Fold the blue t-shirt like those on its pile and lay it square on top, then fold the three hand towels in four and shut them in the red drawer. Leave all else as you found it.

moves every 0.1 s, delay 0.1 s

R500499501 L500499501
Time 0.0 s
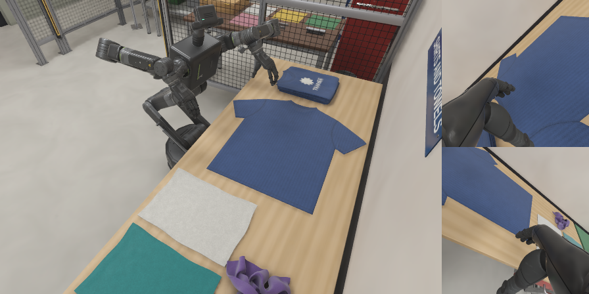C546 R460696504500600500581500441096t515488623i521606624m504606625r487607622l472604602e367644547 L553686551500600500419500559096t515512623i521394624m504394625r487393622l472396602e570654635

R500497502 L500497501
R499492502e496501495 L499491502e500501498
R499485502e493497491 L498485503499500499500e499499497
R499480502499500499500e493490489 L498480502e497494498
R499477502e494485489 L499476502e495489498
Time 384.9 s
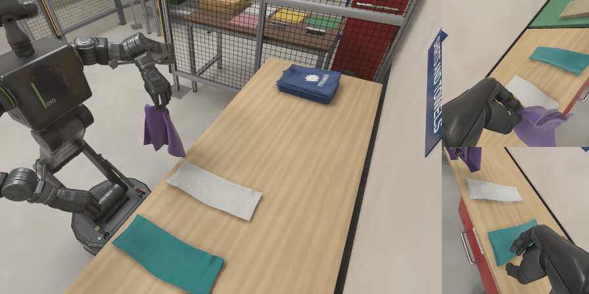C546 R389695365503600500599497515023t515528624i521566626m504567625r487567622l472570609e287634347 L439652450500600501438500578000t512464624i522451625m504449626r487453621l472451610e433643538

R506495477500489502500 L498497468499511500500
R503497487500493501500e509496499 L498499481500506500500
R501498497e503497500
Re501500500
L500498503499500500500
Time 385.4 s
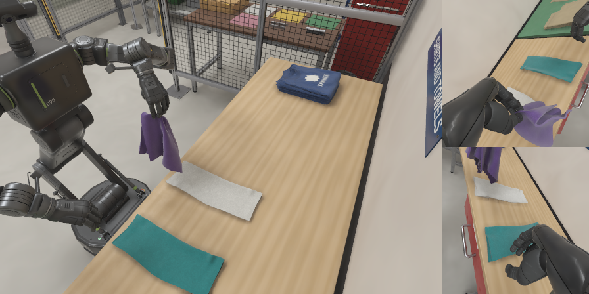C546 R391694356500600500596499528025t515526624i521566625m504567625r487567622l472570609e292633347 L439651438500600501448499585000t512464624i522451625m504449626r487453621l472451610e434642527

L500499502
hold
hold
L499499501
hold
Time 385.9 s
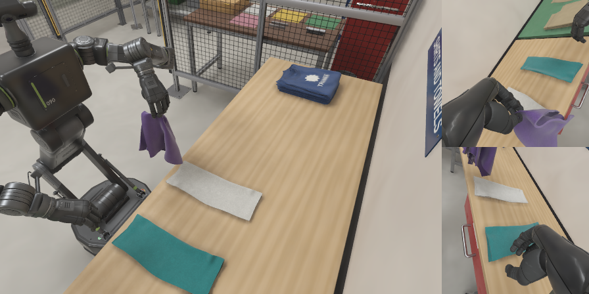C546 R391694356500600500596500527025t515526624i521566625m504567625r487567622l472570609e292633347 L439652439500600500448500586000t512464624i522451625m504449626r487453621l472451610e434643527

hold
B502501501
B507504506
B515508512
B524512519
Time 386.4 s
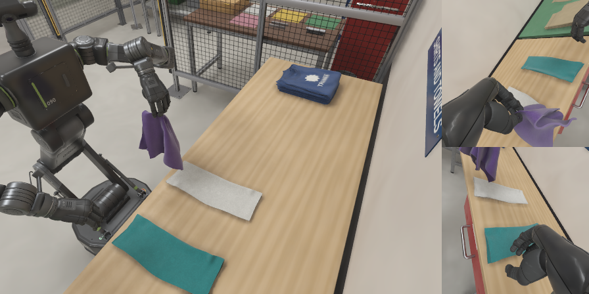C546 R393694357501600500596499528025t515526624i521566625m504567625r487567622l472570609e294633346 L440651440500600500447500585000t512464624i522451625m504449626r487453621l472451610e435643528

B531517524
B538521530
R502500500500500501500 B545525535
B550527540
B554530544
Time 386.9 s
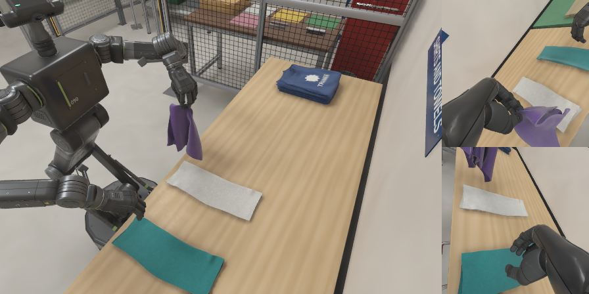C546 R429694366500600500592500539025t515526624i521566625m504567625r487567622l472570609e327633344 L467651453500600500438500579000t512464624i522451625m504449626r487453621l472451610e450643539

B556532546
B559534547
B561535549
R499498502 B561535549
B561535549
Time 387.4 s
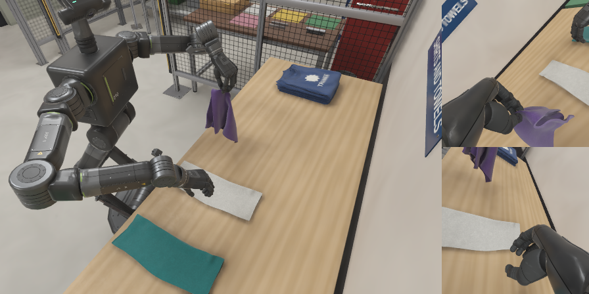C546 R483694388500600500584500554025t515526624i521566625m504567625r487567622l472570609e385633349 L505652481500600500426500567000t512464624i522451625m504449626r487453621l472451610e473643562

B558533546
B554531544
B551529541
B546525537
B541522532
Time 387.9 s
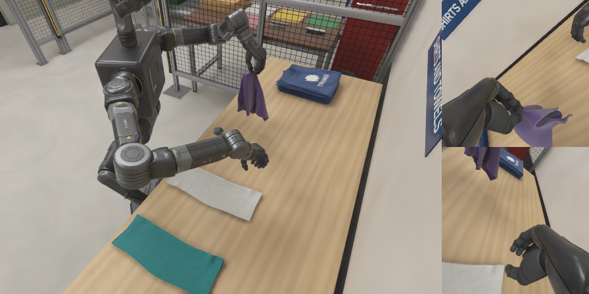C546 R530694418500600500574500567025t515526624i521566625m504567625r487567622l472570609e440633363 L536652513500600500416500554000t512464624i522451625m504449626r487453621l472451610e491643588

B535519528
B527514521
B519510515
B511506509
hold
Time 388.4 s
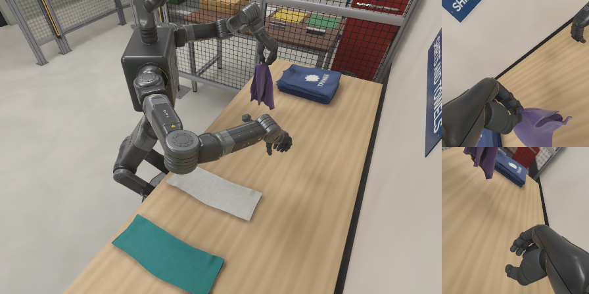C546 R552694436500600500568500573025t515526624i521566625m504567625r487567622l472570609e470633375 L550652531500600500411500547000t512464624i522451625m504449626r487453621l472451610e500643604

hold
hold
hold
hold
hold
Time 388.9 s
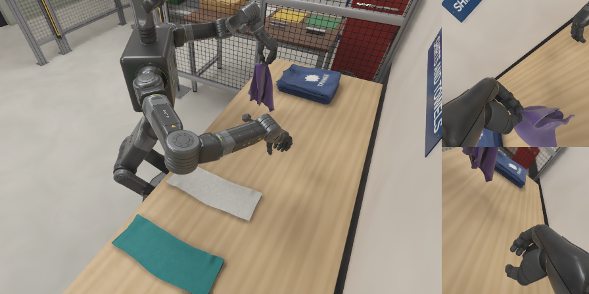C546 R551694435500600500568500573025t515526624i521566625m504567625r487567622l472570609e472633376 L550651531500600500411500546000t512464624i522451625m504449626r487453621l472451610e500643604

hold
hold
hold
hold
hold
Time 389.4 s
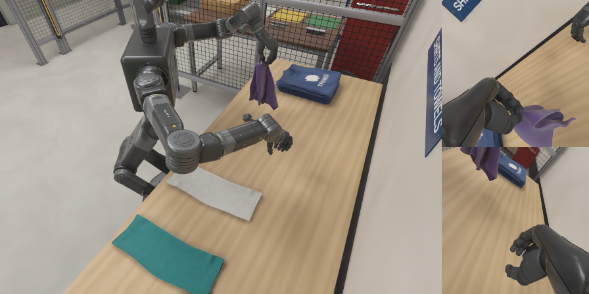C546 R552694436500600500568500573025t515526624i521566625m504567625r487567622l472570609e472633376 L550651531500600500411500546000t512464624i522451625m504449626r487453621l472451610e500643604

hold
hold
hold
hold
hold
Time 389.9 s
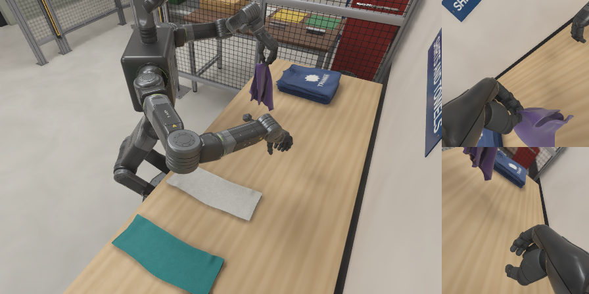C546 R552694436500600500568500573025t515526624i521566625m504567625r487567622l472570609e472633376 L550652531500600500411500546000t512464624i522451625m504449626r487453621l472451610e500643604

hold
hold
hold
hold
hold
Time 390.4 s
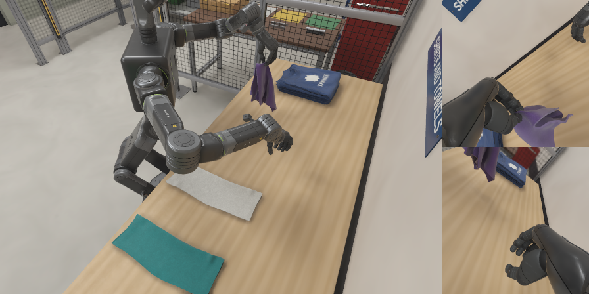C546 R552694436500600500568500573025t515526624i521566625m504567625r487567622l472570609e472633376 L550652531500600500411500546000t512464624i522451625m504449626r487453621l472451610e500643604

hold
hold
hold
hold
hold
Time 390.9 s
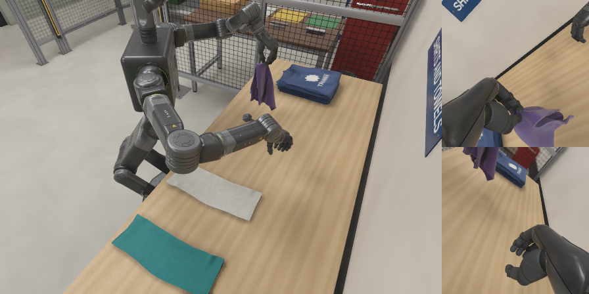C546 R552694436500600500568500573025t515526624i521566625m504567625r487567622l472570609e472633376 L550652531500600500411500546000t512464624i522451625m504449626r487453621l472451610e500643604

hold
hold
hold
hold
hold
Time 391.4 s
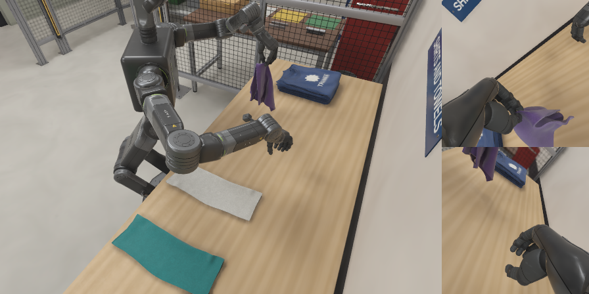C546 R552694436500600500568500573025t515526624i521566625m504567625r487567622l472570609e472633376 L550652531500600500411500546000t512464624i522451625m504449626r487453621l472451610e500643604

hold
hold
hold
hold
hold
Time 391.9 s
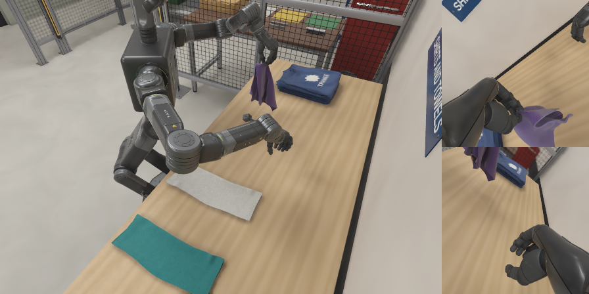C546 R552694436500600500568500573025t515526624i521566625m504567625r487567622l472570609e472633376 L550652531500600500411500546000t512464624i522451625m504449626r487453621l472451610e500643604

hold
hold
hold
hold
hold
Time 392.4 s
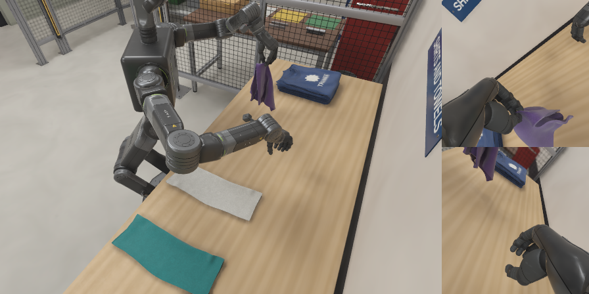C546 R552694436500600500568500573025t515526624i521566625m504567625r487567622l472570609e472633376 L550652531500600500411500546000t512464624i522451625m504449626r487453621l472451610e500643604

hold
hold
hold
hold
hold
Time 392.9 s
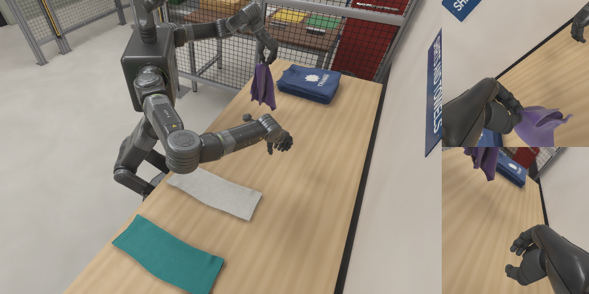C546 R552694436500600500568500573025t515526624i521566625m504567625r487567622l472570609e472633376 L550652531500600500411500546000t512464624i522451625m504449626r487453621l472451610e500643604

hold
hold
hold
hold
hold
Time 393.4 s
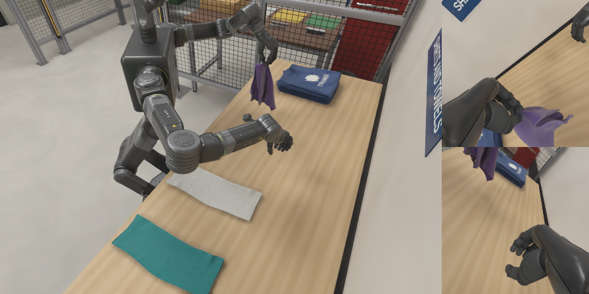C546 R552694436500600500568500573025t515526624i521566625m504567625r487567622l472570609e472633376 L550652531500600500411500546000t512464624i522451625m504449626r487453621l472451610e500643604

hold
hold
hold
hold
hold
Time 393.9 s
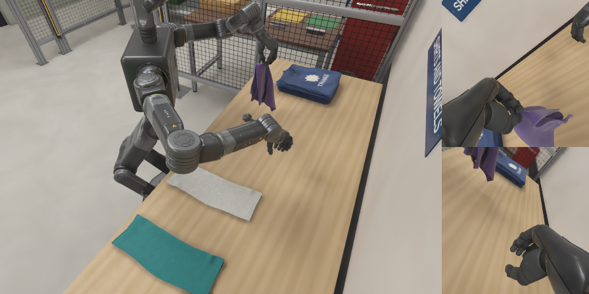C546 R552694436500600500568500573025t515526624i521566625m504567625r487567622l472570609e472633376 L550652531500600500411500546000t512464624i522451625m504449626r487453621l472451610e500643604

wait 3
L499508500
L499517499
L499522499
L498522498
L497522496
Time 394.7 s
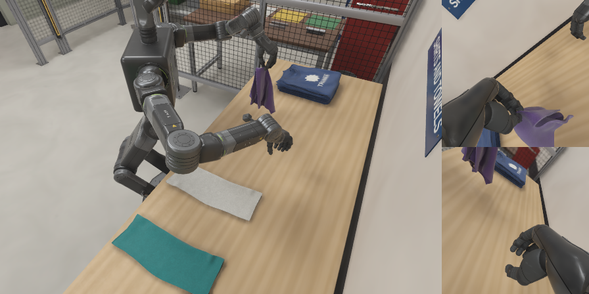C546 R552694436500600500568500573025t515526624i521566625m504567625r487567622l472570609e472633376 L550658530500600500411500546000t512464624i522451625m504449626r487453621l472451610e499646605

L496520495
L495519492
L493520488
L491519484
L489518481
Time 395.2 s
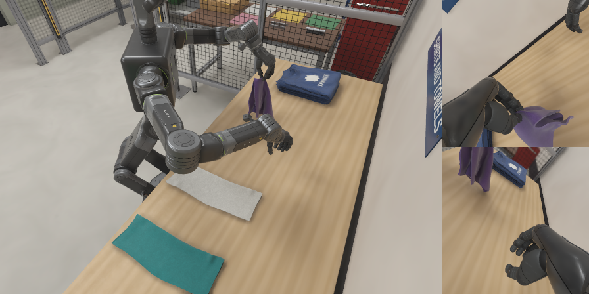C546 R552694436500600500568500573025t515526624i521566625m504567625r487567622l472570609e472633376 L548669526500600500411500546000t512464624i522451625m504449626r487453621l472451610e498653604

L488518480
L487519480
L487520480
L488520481499500500500
L489521482498499501500
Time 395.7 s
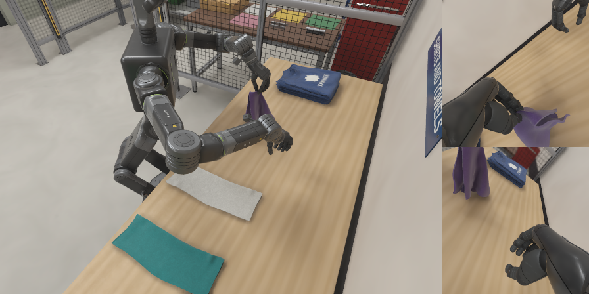C546 R552694436500600500568500573025t515526624i521566625m504567625r487567622l472570609e472633376 L543680515500600500411500546000t512464624i522451625m504449626r487453621l472451610e500659598

L489522483498499501500
L489522483498499501500
L488522483498499501500
L489522483498499500500e498513490
L489522483498499500500
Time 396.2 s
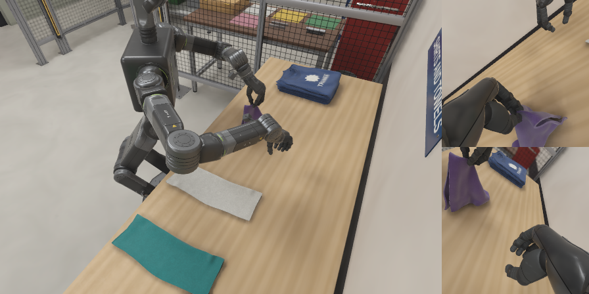C546 R552694436500600500568500573025t515526624i521566625m504567625r487567622l472570609e472633376 L537692505498600497411499545000t511464624i522451625m504449626r487453621l472451610e499667592

L489522483498499501500
L488521482498500501500
L488521482498500501500
L489520482498499500500
L489520482498499500500
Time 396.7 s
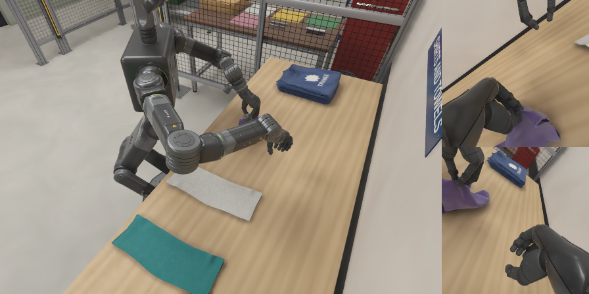C546 R552694436500600500568500573025t515526624i521566625m504567625r487567622l472570609e472633376 L531704495496600493410500544000t511464624i522451625m504449626r487453621l472451610e497675585

L488518481498499501500
L488517482498499501500
L488517482497499501500
L488516482
L489516483498499500500e497508486
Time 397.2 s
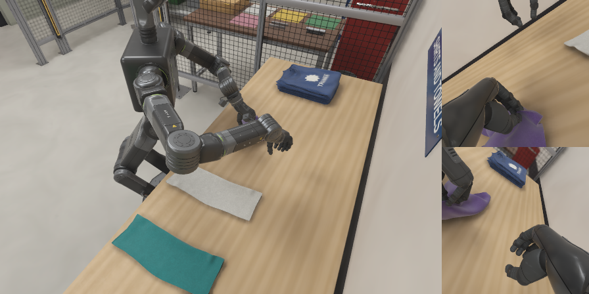C546 R552694436500600500568500573025t515526624i521566625m504567625r487567622l472570609e472633376 L526715484495599489410500543000t511464624i522451625m504449626r487453621l472451610e495683577

L489515483498499501500e497508486
L489514484498499501500
L490512484498499500500
L490512484498499500500
L491512485498499501500
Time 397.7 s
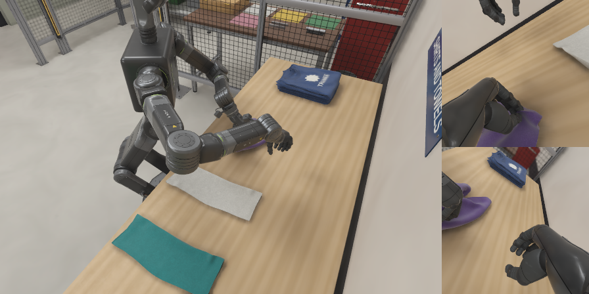C546 R552694436500600500568500573025t515526624i521566625m504567625r487567622l472570609e472633376 L520723474494599486409500541000t511464624i522451625m504449626r487453621l472451610e492688570

L491510486
L494506492
hold
hold
hold
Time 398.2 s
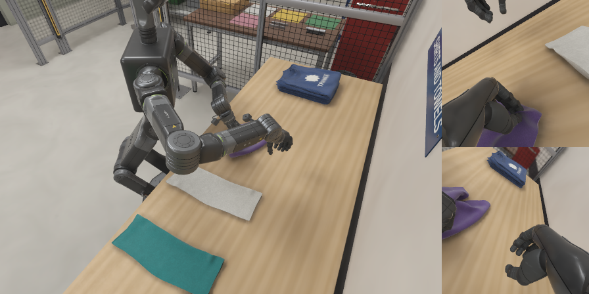C546 R552694435500600500568500573025t515526624i521566625m504567625r487567622l472570609e472633376 L517728468493599484409500540000t511464624i522451625m504449626r487453621l472451610e490690565

hold
hold
hold
L500499502
hold
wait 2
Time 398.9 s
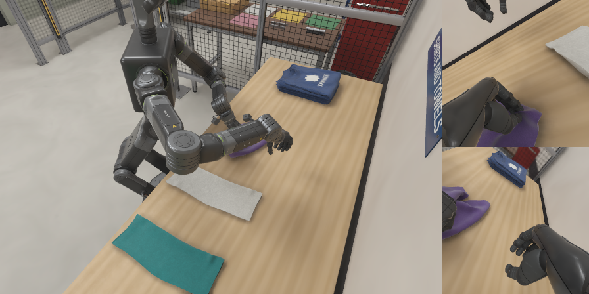C546 R552694436500600500568500573025t515526624i521566625m504567625r487567622l472570609e472633376 L517728469493599484409500540000t511464624i522451625m504449626r487453621l472451610e490690566

Lt509461480i497521489m501512493r500498501l500498500
L499500500t506480492i499505497m500500497r500491501l498491501
Lt504503499i500486500m501484500r499480502l499481501
L499501501t504512501i500480500m502482500r499479500l500479500
L499501501t504516501i499481499m502483499r501485500l501486499
L499501501t501513501m501492499r501493499l501494499
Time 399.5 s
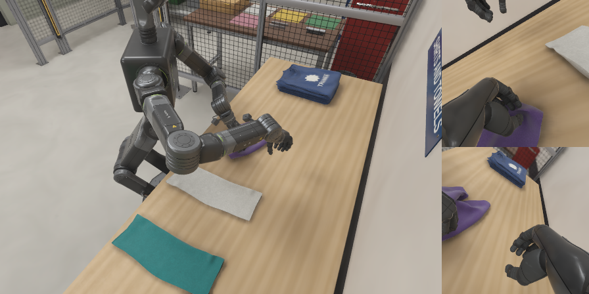C546 R552694436500600500568500573025t515526624i521566625m504567625r487567622l472570609e472633376 L517728469493599484409500540019t515469624i522436625m504434626r486434622l472432610e490691565

L499500501t500504500i500496500m500498500l501498499
L499500501i500500501
L499501501
Lm500501500
Li500501500
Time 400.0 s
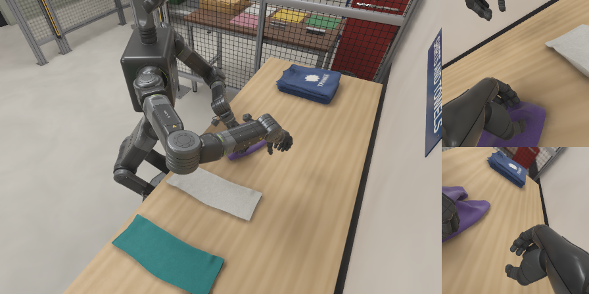C546 R552694436500600500568500573025t515526624i521566625m504567625r487567622l472570609e472633376 L517729469493599484409500540032t515477624i521429626m504429626r487429622l473428609e489691565

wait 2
L500485502t500499500i500501500r500503500l500503500
R500499502 L501471502t501490498i500507498m500503499
R500499503 L501467503t500499500i500503500m500503500l500502500e512487499
R501499504 L501471504500501500500t500494499i500504499m500502499
R501499506 L502478507500504499500t502481494i499510497m500506498
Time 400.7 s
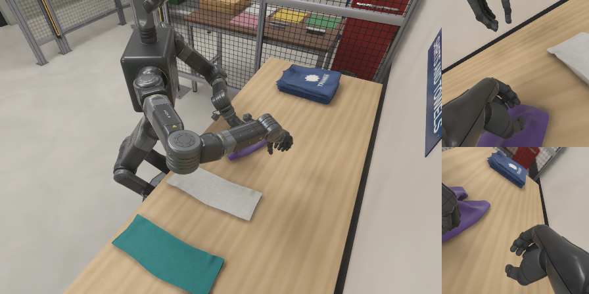C546 R552694436500600500568500573025t515526624i521566625m504567625r487567622l472570609e473633376 L517720469493599484409500540023t516471623i521435625m504432625r487432622l473430609e492688565

R501499507 L503485509501509499500t500499500i500501500m500501500
R501500510500499500500 L504488512502512499500t501490497i500506499m500504499
R502501513 L504489516502513499500t499512503i501493502m500497501
R502502516 L505491520501514498500t499509503m500498501
R502502518 L506492524501515498500t499510503
